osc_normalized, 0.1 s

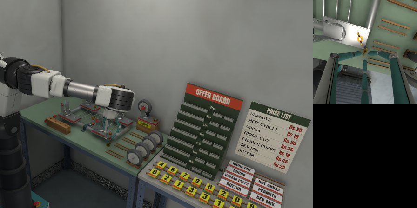R 413 -337 65, 0 0 -100, -25 -97 0, 27, tips 0 -20 200, 17 10 199, -17 10 199. Base. Camera -636 -1120 981, 81 39 -45, 49 -86 13

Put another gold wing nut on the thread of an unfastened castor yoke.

[0.001, -0.001, -0.037, 0.000, 0.001, 0.010, 0.69, 0.000, 0.000, 0.000, 0.000, 0.000, 0.000, 0.000, 0.000, 0.000, 0.000, 0.000, 0.000]
